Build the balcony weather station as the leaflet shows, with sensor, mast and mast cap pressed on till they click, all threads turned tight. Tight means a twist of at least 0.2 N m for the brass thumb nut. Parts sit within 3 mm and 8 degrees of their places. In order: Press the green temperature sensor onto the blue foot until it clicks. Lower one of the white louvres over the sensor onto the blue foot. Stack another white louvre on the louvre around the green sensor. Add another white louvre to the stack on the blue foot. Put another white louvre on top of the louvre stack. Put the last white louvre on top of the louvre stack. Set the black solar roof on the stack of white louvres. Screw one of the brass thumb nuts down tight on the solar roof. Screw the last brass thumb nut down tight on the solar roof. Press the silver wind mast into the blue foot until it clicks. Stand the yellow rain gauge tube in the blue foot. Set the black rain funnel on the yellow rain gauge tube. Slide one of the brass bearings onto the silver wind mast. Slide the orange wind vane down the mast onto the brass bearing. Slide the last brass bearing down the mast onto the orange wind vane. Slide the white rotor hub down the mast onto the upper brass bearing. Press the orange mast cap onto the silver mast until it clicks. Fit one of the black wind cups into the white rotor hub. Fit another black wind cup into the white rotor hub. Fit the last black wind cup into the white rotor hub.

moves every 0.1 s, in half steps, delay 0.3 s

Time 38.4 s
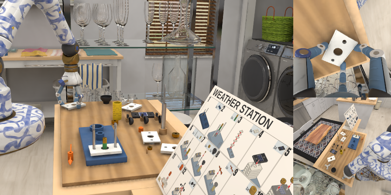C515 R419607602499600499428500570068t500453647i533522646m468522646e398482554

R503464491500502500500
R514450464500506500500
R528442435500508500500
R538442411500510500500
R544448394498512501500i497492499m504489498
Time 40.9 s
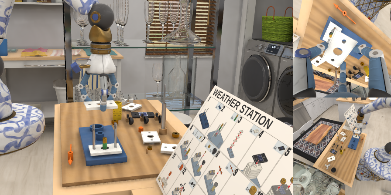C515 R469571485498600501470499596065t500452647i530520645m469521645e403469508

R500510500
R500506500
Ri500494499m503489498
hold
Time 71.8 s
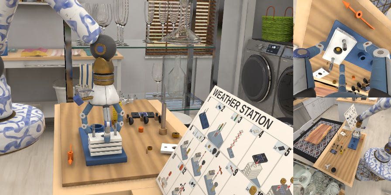C515 R472590480500600499473501596085t500449647i543525646m456525646e411474489

R624502531502526499500
R629514535502526499500
R630524534502526499500
R624536531501526497500
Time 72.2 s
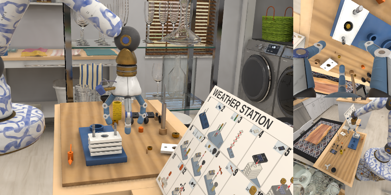C515 R491586484499600500486500599093t500445647i547527646m453527646e419479490

R613544529501524497500
R585548524501518497500
R553548514501510497500
R525536505499506496500
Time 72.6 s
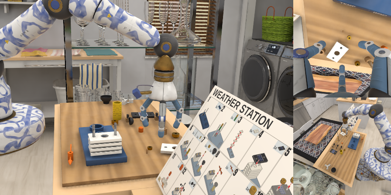C515 R518591492498600501505499600093t500445647i547527646m453527646e440498493

R508524502
R500512500
R500506500
hold
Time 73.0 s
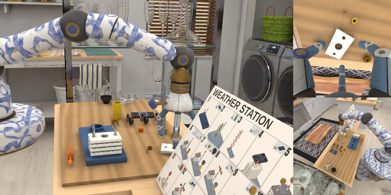C515 R528600494498600501513499599093t500445647i547527646m453527646e450514496

hold
hold
R501516497500498500500t500502500i498499500m502499500
R501530497t500506500i493496500m507496500
R502530499t500503500i498498500m502499500
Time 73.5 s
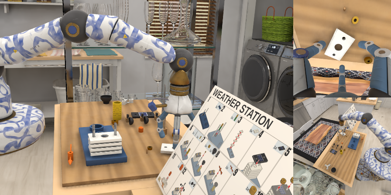C515 R528602494499600501513499599093t500445647i547527646m453527646e450514496

R500520500t500503500i496498500m504498500
Rt500499500i501501500m499501500
Rt500499500
R500500500t500499500
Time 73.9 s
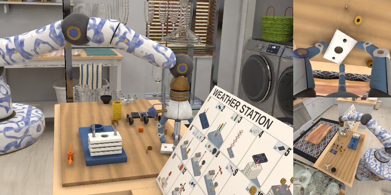C515 R528606494499600501512499599084t500449647i543525646m457525646e451517495

Rt500506500i495497500m505497500
Rt500512500i489494500m511494500
Rt500512500i490494500
Rt500499500i490493500m499500500
Ri491492500
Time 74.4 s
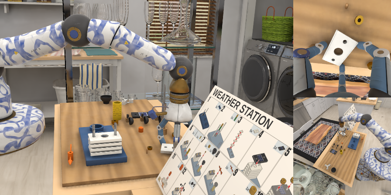C515 R528608494499600501512499599084t500450647i543525646m457525646e451517495

Rt500505499i498496499m504496499
Rt500511498i496496498m510493498
Rt500515498i494494498m513492498
Ri492493498m509492499
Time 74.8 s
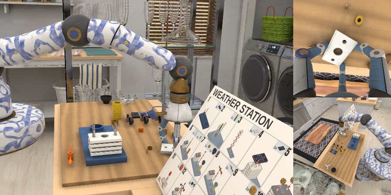C515 R528608494499600501512499599074t500451647i534521647m461524646e451517495

Rt500512498i493492498m505493499
Ri494491498m502493499
Rm503492499
hold
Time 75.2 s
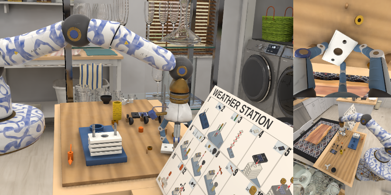C515 R528608494499600501512499599067t500453647i532522646m468522646e451517495

R499490498i495490498m503492499
R497472499
R482450495500496500500
R456430489500490500500i496490499m502492499
R431420482500486500500
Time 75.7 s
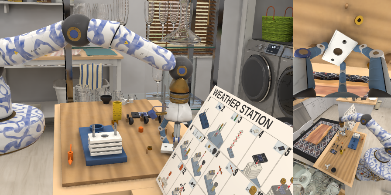C515 R528607494499600501512499599067t500453646i531522646m467521646e451517495

R411420476500482500500
R399428473501480502500
R392434470501478502500i497489498m502493499
R389440470499476503500
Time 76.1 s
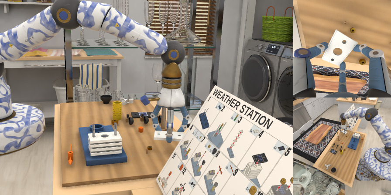C515 R520593492500600501506499600067t500452646i532521646m467521646e443502493

R385446470499476503500
R389456472499476503500
R396470472501478504500m500493499
R416490477501484504500
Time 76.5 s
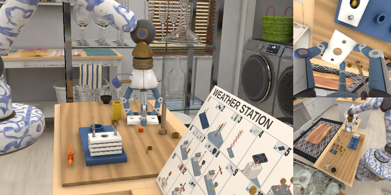C515 R497579486501600501490499599068t500452646i532521646m467521646e423481490

R447510486499490503500
R473520492499494503500
R491520497
R497514499
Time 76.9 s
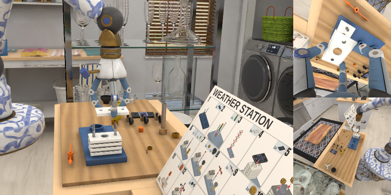C515 R476572480501600501475499597068t500452646i532520646m467520646e404471492

R500506500
R500502500
hold
hold
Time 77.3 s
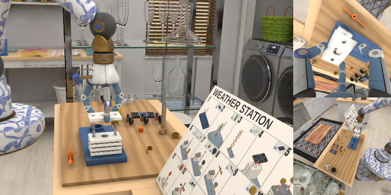C515 R472576479500600501472499596068t500452646i532520646m467520646e403470492

hold
R499508503502498499500
R498516504
R499516503
R501512502
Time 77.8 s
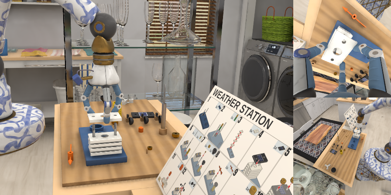C515 R472577479500600501472499596068t500451646i532520646m467520646e404471492

R500508500
R500506500
R500502500
hold
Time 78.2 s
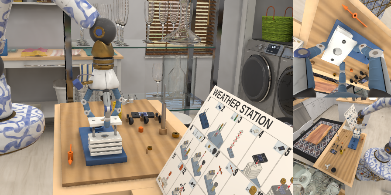C515 R472580480500600501471499596068t500451646i532520646m467520646e405471491

hold
R500512500
R500522500
R500520500
R499512498
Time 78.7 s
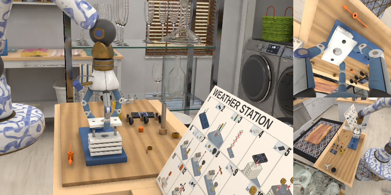C515 R472581480500600501471499596068t500451646i532520646m467520646e405471491

R499508498
hold
hold
hold
